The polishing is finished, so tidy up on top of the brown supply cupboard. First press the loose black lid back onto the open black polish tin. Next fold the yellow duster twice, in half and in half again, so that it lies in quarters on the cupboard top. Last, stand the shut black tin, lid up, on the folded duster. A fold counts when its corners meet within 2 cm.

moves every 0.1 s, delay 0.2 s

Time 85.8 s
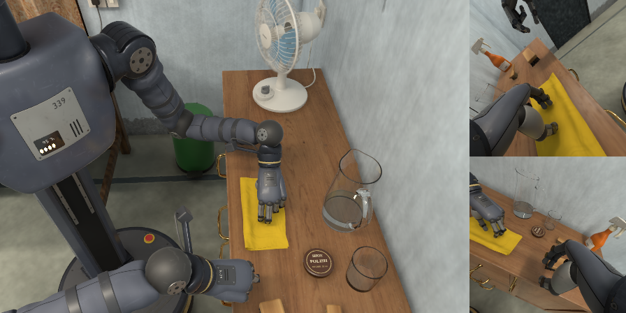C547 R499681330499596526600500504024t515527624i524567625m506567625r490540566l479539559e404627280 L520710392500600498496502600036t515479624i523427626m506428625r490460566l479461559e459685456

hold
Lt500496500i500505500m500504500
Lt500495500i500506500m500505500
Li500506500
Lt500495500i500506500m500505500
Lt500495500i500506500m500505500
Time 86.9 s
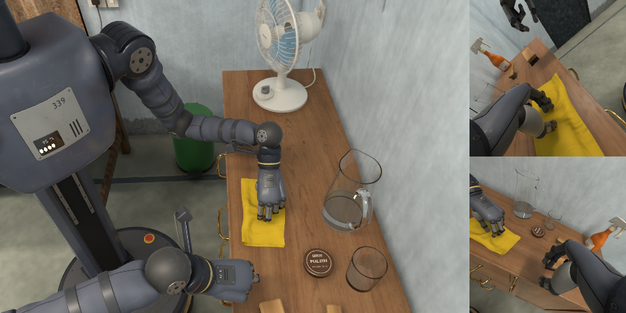C547 R499681330499596526600500504024t515527624i524567625m506567625r490540566l479539559e404628280 L520710392500600498496502600019t514473625i524440626m506439625r490460566l479461559e459685456

Lt500493500i500506500m500505500
Lt500496499i500507499m500506499
Li500507499m500506500
Lm500505500
Lm500505500
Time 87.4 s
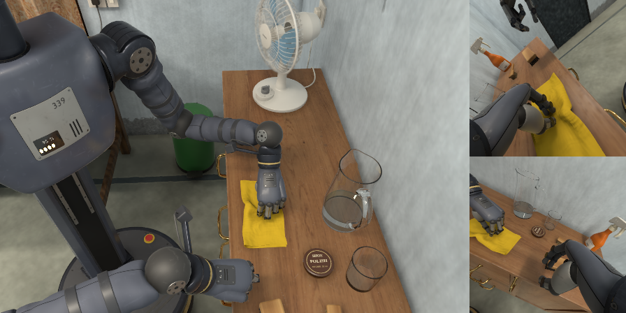C547 R499681330499597526600500504024t515527624i524567625m506567625r490540566l479539559e404628280 L520710392500600498496502600004t515467625i524450626m506446625r490460566l479461559e459685456

Lt501497499i499500500m500501499
Lt501492498i499502499m500502498r500500499l500500499
Lt501488497i498504499m500504498r500500497l500500497
L500500499t501488497i498504498m500504498
L500491498498499500500t501490497r500500497l501500497
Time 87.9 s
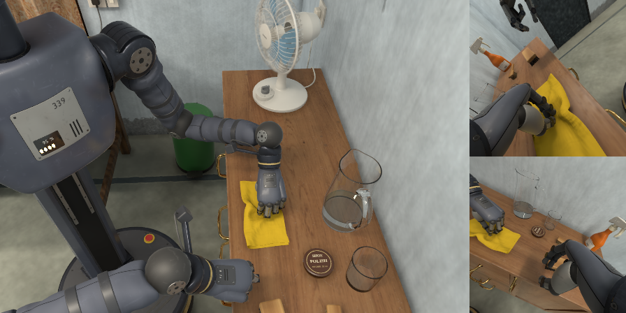C547 R499681330499597526600500504024t515527624i524567625m506567625r490540566l479539559e404627280 L520710392500600498496502600000t515464624i523453624m506451624r490460565l479461559e458685456

L500481496496500500500t501490497i500503499m499505498r500500497l501499498
L500471493494500500500l501499498
L501465489491500500500r500500497l500500498
L501465484487500500500t501489497l500500498e503502486
L501467480485500499500r500499497l500500498e501504482
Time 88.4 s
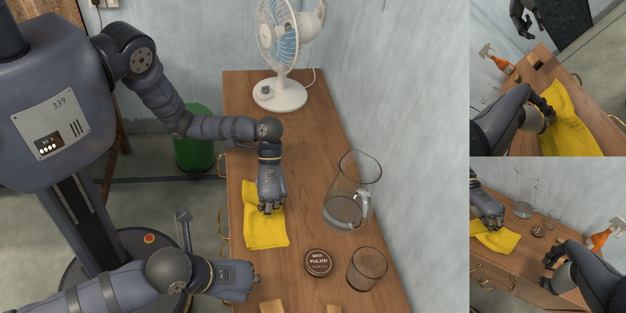C547 R499681330499596526600500504024t515527624i524567625m506567625r490540566l479539559e404627280 L520698388500599489495511599000t515463624i524455624m506451625r490460560l479460554e461685454

L500468479484500499500l500499498
L500470479484500500500m500506497
L501476482486500500500i498504498r500499499l500499499
L501483487490500499500l500499499
L500492493495500500500t501489496r500499499
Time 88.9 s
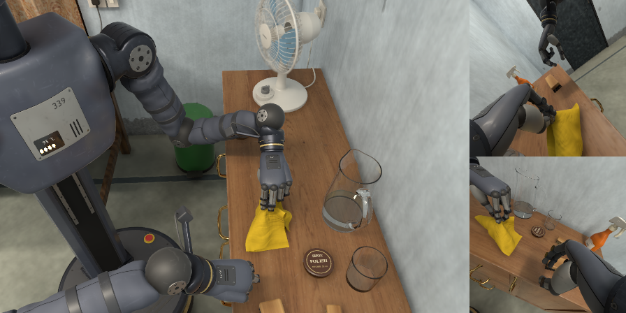C547 R499681330499596526600500504024t515527624i524567625m506567625r490540566l479539559e404627280 L521683377501593464496536593000t515462624i524455624m507451625r490459557l479459552e461687445

L500497498r499499499
Lr499499499
Lr500498499
hold
hold
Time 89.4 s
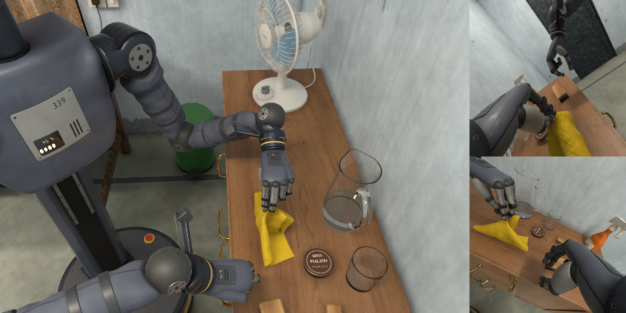C547 R499681330499596526600500504024t515527624i524567625m506567625r490540566l479539559e404627280 L521679374501590457496543590000t515462624i523455624m507451625r490458556l478458551e461687443

hold
hold
hold
hold
hold
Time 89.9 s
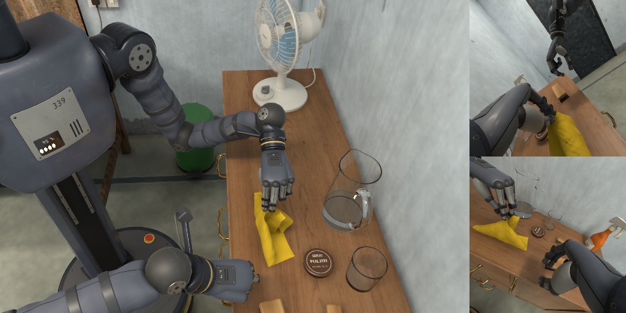C547 R499681330499596526600500504024t515527624i524567625m506567625r490540566l479539559e404627280 L521679374501590457496543590000t515462624i523455624m507451625r490457556l478458551e461687444

hold
hold
L498501500
L491505502501500500500
L483510503503500500500
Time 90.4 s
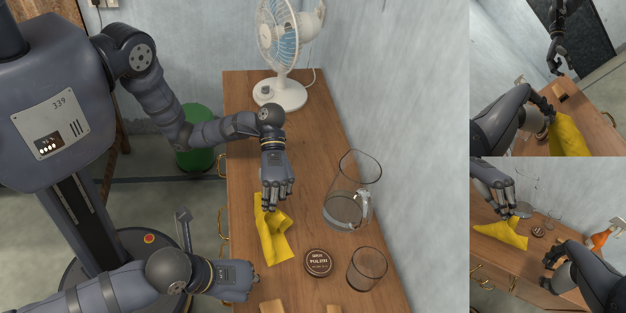C547 R499681330499596526600500504024t515527624i524567625m506567625r490540566l479539559e404627280 L521679374501591458496543590000t515462624i523455624m507451625r490457556l478458551e461687444

L475514505504500500500
L470517506505500500500e474502518
L469519506506501500500e476498526
L469519507506502500500e475498522
L471520508505502500500e474498516
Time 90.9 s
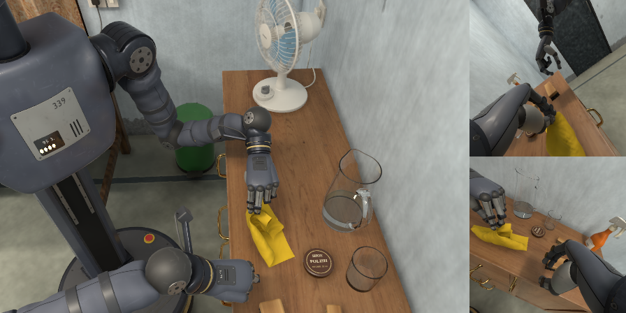C547 R499681330499596526600500504024t515527624i524567625m506567625r490540566l479539559e404627280 L507688377501594465496535594000t515462624i523454624m507451625r490457556l478458551e449688452

L473520509505502500500
L475520510506503500500
L478519513506504500500e485492522
L481517518505505500500e492488532
L485515523504506501500e494487530
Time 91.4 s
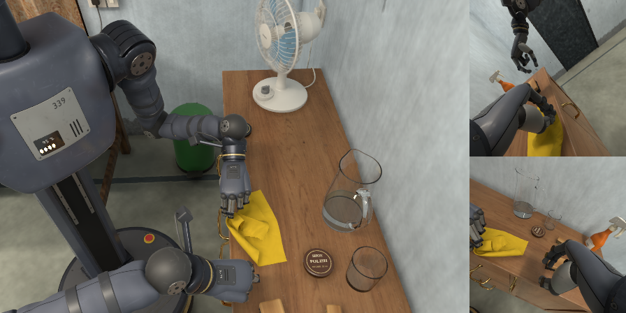C547 R499681330499596526600500504024t515527624i524567625m506567625r490540566l479539559e404627280 L493699383500597475501525597000t515462624i523454624m507451625r490457556l478458551e437686461

L492510528504507500500
L498505531503508500500
L503503531502508500500
L506503531502507500500
L510502529502506500500
